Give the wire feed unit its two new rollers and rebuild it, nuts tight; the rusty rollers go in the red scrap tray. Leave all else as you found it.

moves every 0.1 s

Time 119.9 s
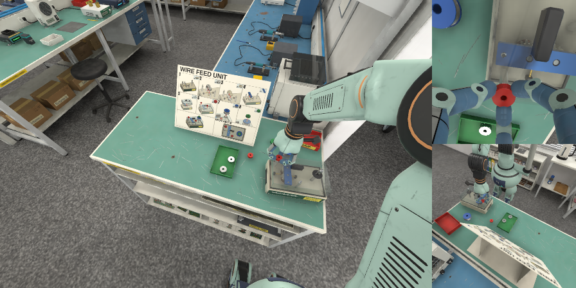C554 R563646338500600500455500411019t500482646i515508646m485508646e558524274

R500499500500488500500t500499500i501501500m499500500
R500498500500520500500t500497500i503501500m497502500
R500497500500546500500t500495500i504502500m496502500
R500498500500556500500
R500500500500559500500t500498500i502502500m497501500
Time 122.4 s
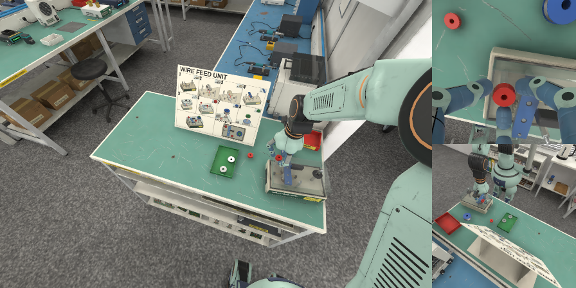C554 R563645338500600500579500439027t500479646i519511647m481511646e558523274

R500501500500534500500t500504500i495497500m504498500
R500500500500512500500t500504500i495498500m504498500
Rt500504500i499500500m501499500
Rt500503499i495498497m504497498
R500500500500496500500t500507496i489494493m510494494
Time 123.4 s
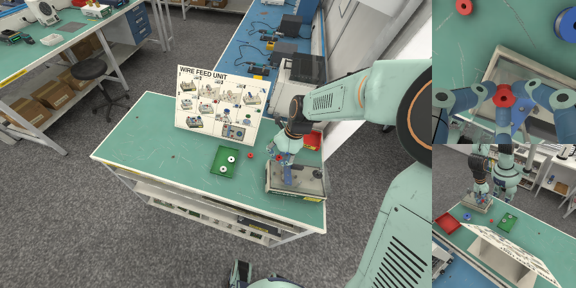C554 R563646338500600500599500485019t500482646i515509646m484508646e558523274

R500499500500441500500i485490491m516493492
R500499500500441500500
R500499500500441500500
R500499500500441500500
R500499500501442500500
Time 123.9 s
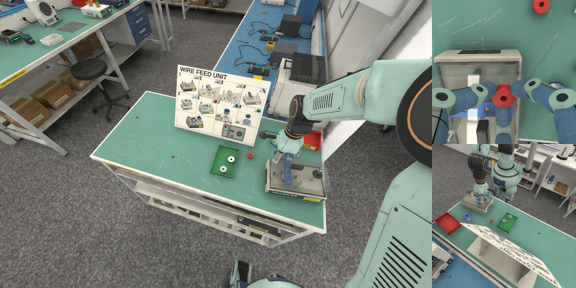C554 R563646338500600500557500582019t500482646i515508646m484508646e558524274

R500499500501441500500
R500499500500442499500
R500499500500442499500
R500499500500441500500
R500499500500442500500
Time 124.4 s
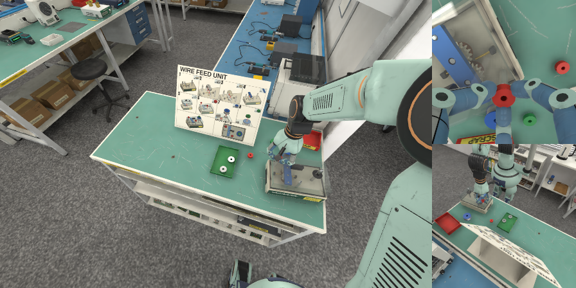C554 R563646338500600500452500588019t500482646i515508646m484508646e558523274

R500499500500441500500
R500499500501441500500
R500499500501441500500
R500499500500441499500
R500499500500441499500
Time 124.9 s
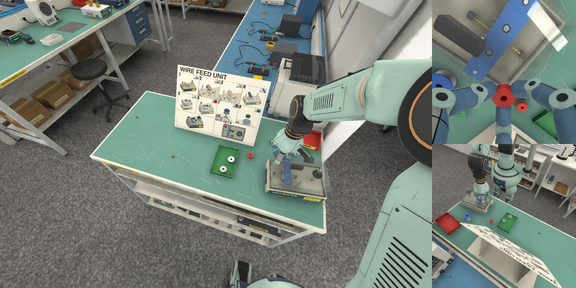C554 R563646338500600500400500495019t500482646i515508646m484508646e558523274

R500499500500442500500
R500499500500441500500
R500499500501444500500
R500499500501450500500t500509496i489492494m512495494
R500499500500467500500t500503499i496497498m504498498
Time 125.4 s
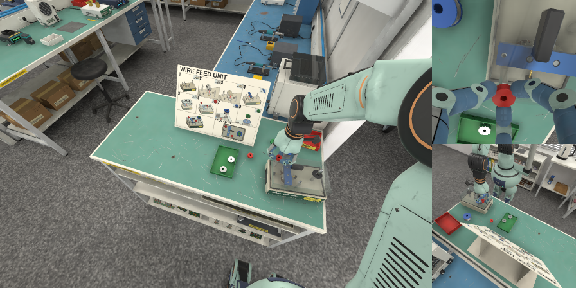C554 R563646338500600500456500410019t500482646i515508646m484509646e558523274

R500499500500489500500t500499500i501501500m499500500
R500498500500519500500t500497500i503502500m497502500
R499497500500545500500t500496500i503502500m497502500
R499498500500556500500
R500499500499558500500i502501500m498501500
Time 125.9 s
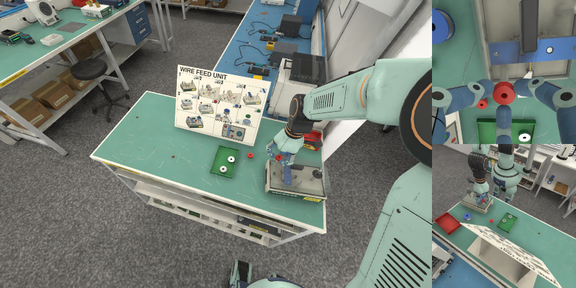C554 R563645338500600500422500438027t500478646i518510646m481511646e558523274

R501500500499558501500t500498500i502501500
R500500500500558500500i502501500m498501500
R500500500500558500500
R500500500500558500500i501501500
R500500500500559500500t500499500
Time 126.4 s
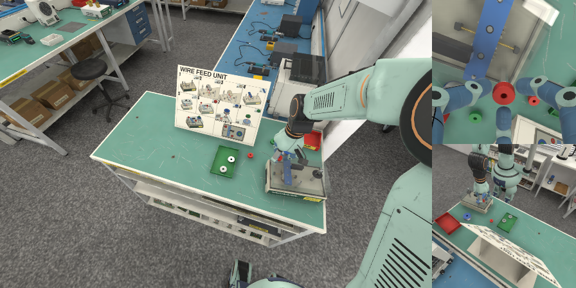C554 R563645338500600500409500542032t500476646i521512646m479512646e558523274

R500500500500558501500
R500500500500558501500
R500500500499557501500
R500500500499559500500
R500500500500557500500
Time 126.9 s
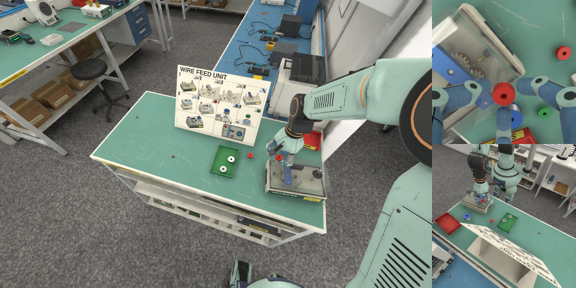C554 R563645338500600500496500600033t500476646i521512646m479512646e558523274

R500500500500558500500
R500500500500557501500
R500500500500559501500
R500500500500558500500
R500500500499557500500
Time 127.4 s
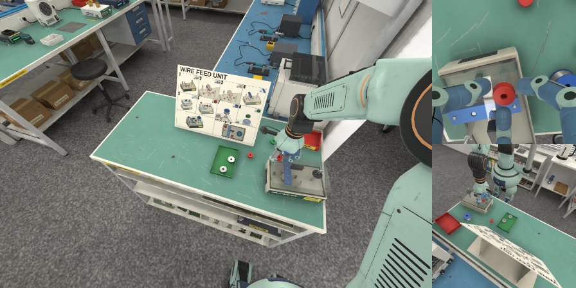C554 R563645338500600500587500549033t500476646i521512646m479512646e558523274

R500500500499559500500
R500500500500558500500
R500500500500558500500
R500501500500558500500
R500502500500558500500t500504500i496498500m503498500
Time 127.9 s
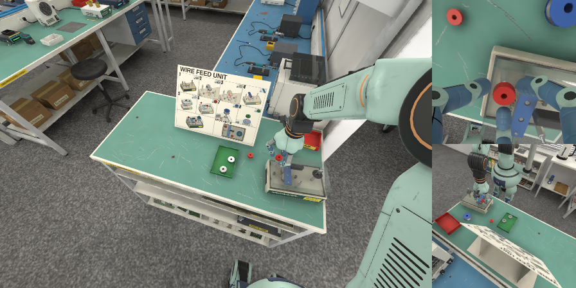C554 R563645338500600500582500443033t500476646i521512646m479512646e558523274

R500502500500557500500
R500501500500554500500i496498500m503498500
R500501500500534500500t500504500i496498500m504498500
R500500500500512500500t500504500i496498500
Ri496497500m504498500
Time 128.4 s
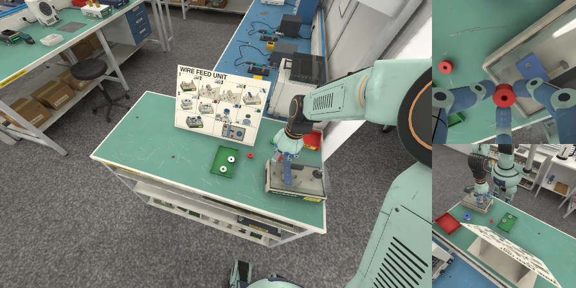C554 R563646338500600500523500403022t500481646i516510647m483509646e558523274

Rt500500499i499499499m501500500
R500500500500496500500t500505498i493496496m507496497
R500500500500475500500t500510495i487492492m513493493
R500500500500454500500t500512495i483491491m516491491
R500500500500445500500
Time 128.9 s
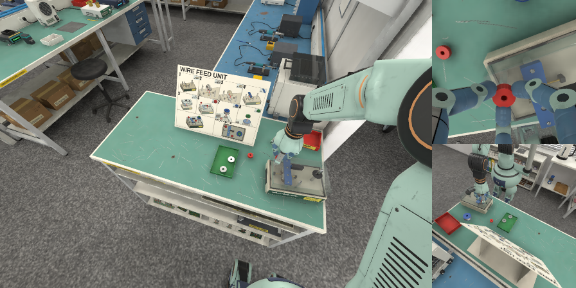C554 R563646338500600500556500417019t500482646i515509646m484508646e558523274

R500500500500442500500t500511495i485491492
R500500500501442500500i486490492m515493492
R500500500501442500500m516493492
R500499499500442500500
R500499500500442500500
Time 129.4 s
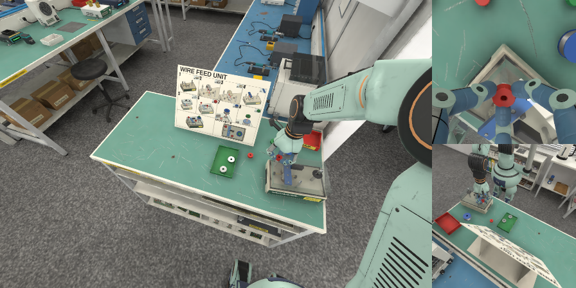C554 R563645338500600500599500513019t500483646i515509646m485508646e558523274

R500500500500442500500
R500500500501441500500
R500500500501442500500
R500500500500443499500
R500500500500441499500
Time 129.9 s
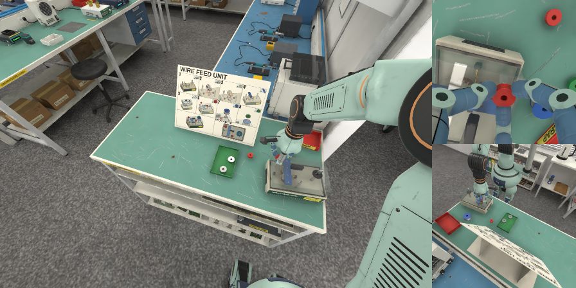C554 R563646338500600500534500594019t500483646i515509646m485508646e558523274

R500500500500442500500
R500499500500442500500
R500500500500442500500
R500500500500443500500
R500499500501443500500
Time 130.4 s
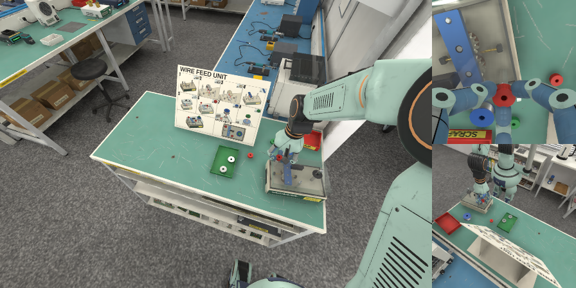C554 R563645338500600500432500573019t500483646i515509646m485508646e558523274

R500500500501442500500
R500500500500442499500
R500500500500442499500
R500500500500442500500
R500500500501442500500
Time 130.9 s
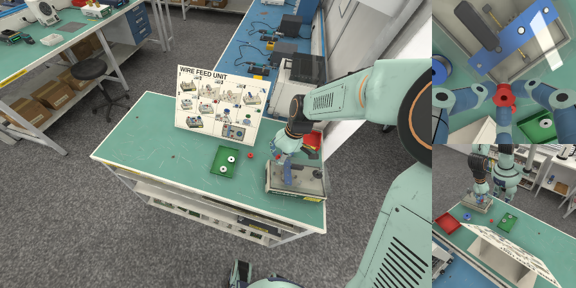C554 R563645338500600500404500472019t500483646i515508646m485509646e558523274

R500500500501442500500
R500499500500441499500
R500500500500446499500
R500500500500467500500
R500500500500488500500
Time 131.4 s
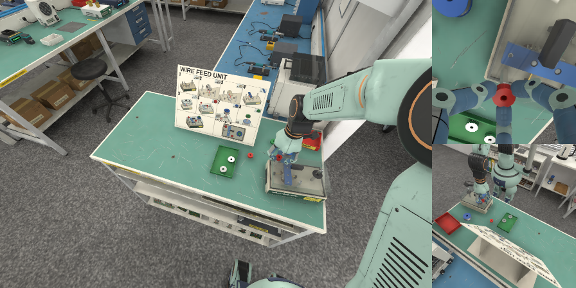C554 R563645338500600500467500406019t500483646i515508646m485509646e558523274

Rt500509496i487493493m512493493
Rt500507497i489495495m509494495
hold
R500499500
R500497500i490494495m510495495
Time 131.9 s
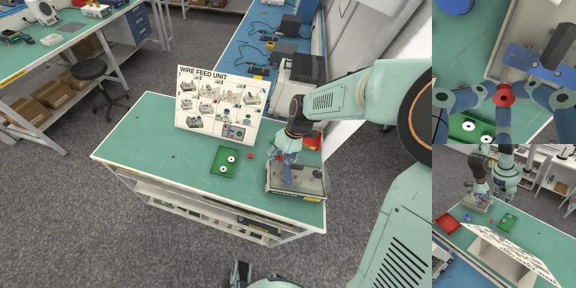C554 R563645338500600500468500405019t500482646i515509646m484508646e558523274

R500496500
R500495500
R500495500
R500494500
R500494500
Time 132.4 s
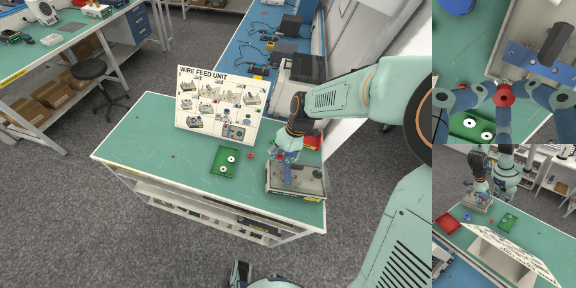C554 R563643338500600500468500405019t500482646i515509646m484508646e558522272

R500494500
R500496500
R500498500
R500499500
hold
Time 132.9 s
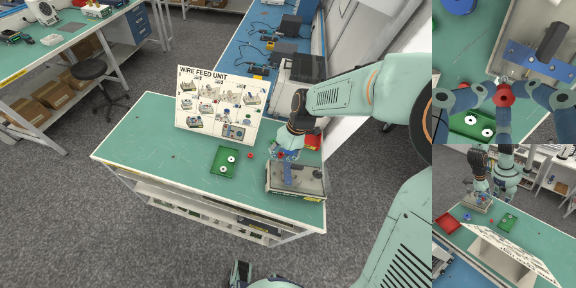C554 R563641338500600500468500405019t500482646i515509646m484508646e558521271

hold
R500497501500509500500
R500494502500521501500
R499492505500535501500
R499492509500547500500t500509496i489492494m512494494
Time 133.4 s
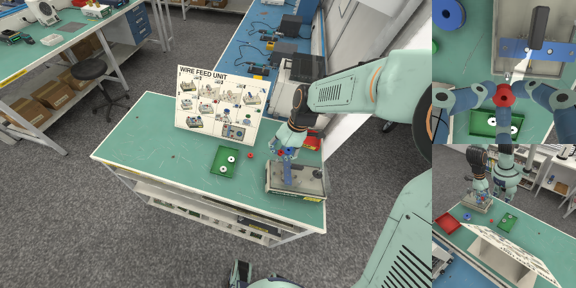C554 R562638339500600500434500425019t500482646i515509646m484508646e558521271

R499495515499553500500t500510496i487491493m514493493
R498500520499555500500t500511495i485491492m515492492
R498506522500555500500
R498510523500556500500
R498514522500555500500
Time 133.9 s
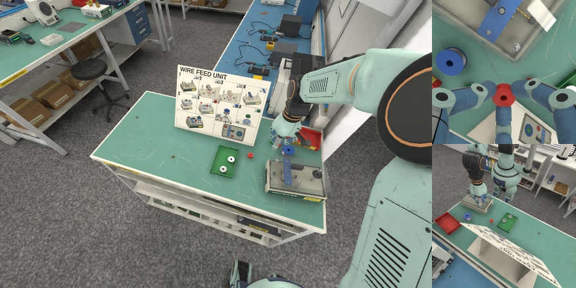C554 R562640351500600500402500520019t500482646i515508646m485508646e558527278

R498517521500555500500
R498520519500555500500
R498522517501556500500
R499523514501555500500
R499525512501556501500
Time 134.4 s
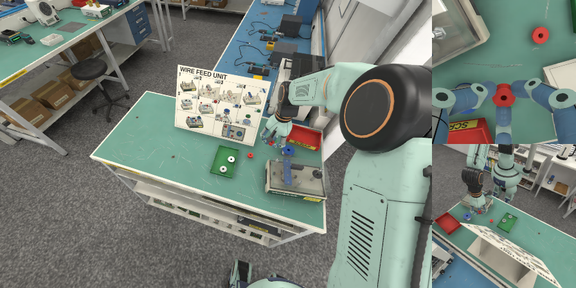C554 R561652360500600500469500595019t500482646i515508646m485508646e557537289

R499526510500555501500
R500527508500556500500
R500526505500555500500
R500523503500553500500
R500520502500543500500
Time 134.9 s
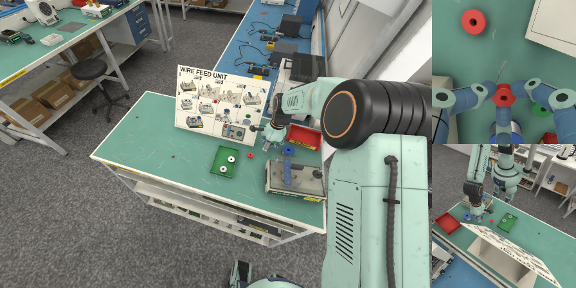C554 R561666363500600499564500577019t500482646i515508646m485508646e558547296

R500517501501531500500
R500514500501517500500
R500511500
R500508500t500510495i487493493m512493493
R500504500500500500500t500506497i492496496m507496496
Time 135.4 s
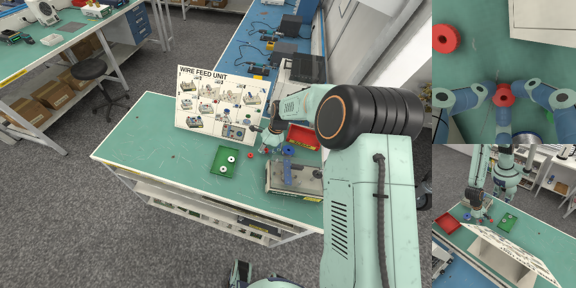C554 R561672363500600500579500561019t500482646i515508646m485508646e558551299

Rt500502499i497498499m503499499
Rt500499500i501500500m499500500
Rt500497500i503501500m498501500
Rt500495500i504502500m496502500
Rm497502500
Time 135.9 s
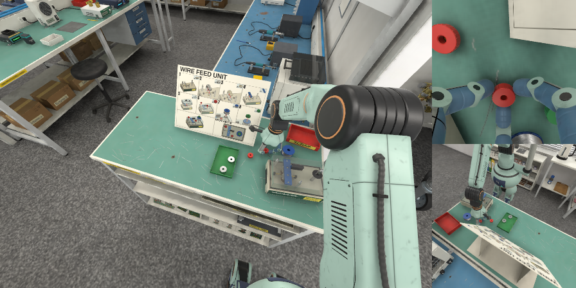C554 R561672363500600500579500561027t500478646i518510646m482510646e558551299

Rt500498500i503502500
Rt500499500m498501500
Rm499501500
Ri501501500
Rt500499500
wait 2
R500492500
R500482500500499500500
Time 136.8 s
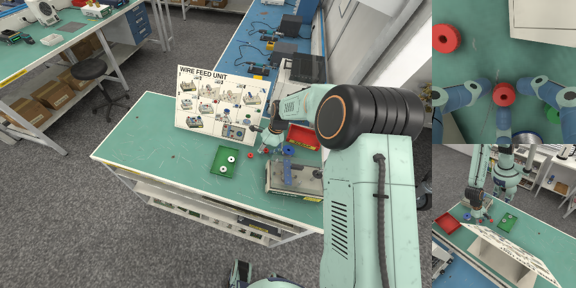C554 R561671363500600500579500561032t500476646i521512647m479511646e558550298

R500471499500492500500
R501463496500483500500m499501500
R504458491500468500500
R508456486500455500500
R512457480500448500500
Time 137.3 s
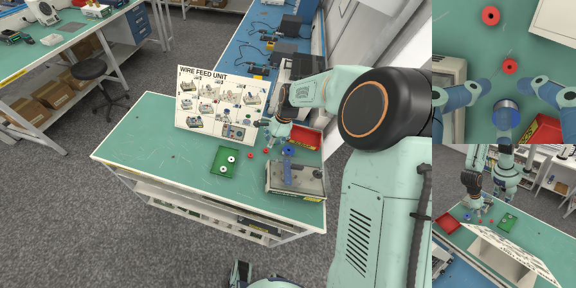C554 R563650360500600501543499590033t500476646i521512647m479512646e558537289

R516462473500446499500
R520470467499446499500
R522478462499445499500
R523487460499446499500
R524493459499445499500
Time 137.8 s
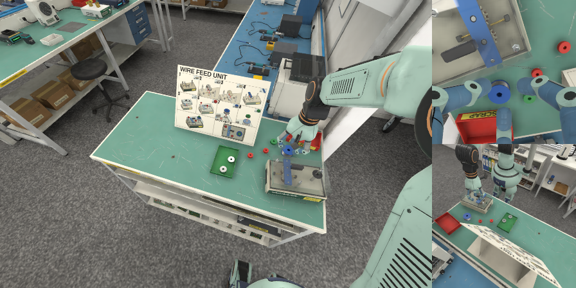C554 R573636341500600501445499583033t500476646i521512647m478512646e561522271

R522500463499447500500
R517505470499452500500
R512507480500463499500
R506506489500477499500
R502505495499489500500
